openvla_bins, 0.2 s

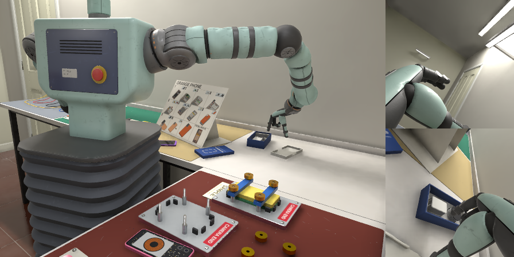R 347 14 1131, 3 94 34, -55 -27 79, 56, tips 13 -7 104, 12 86 105, 5 36 62. L -449 -480 1332, 9 -37 93, 89 45 10, 81, tips 13 10 103, 18 -89 104, 3 -89 105. Base. Camera 386, 2 -96 -27

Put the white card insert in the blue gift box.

136 143 108 133 114 113 175 128 128 128 128 128 128 128 128 128 128 128 128 128 128 128 255 128 128 128 128 128 128 128 128 128 128 128 128
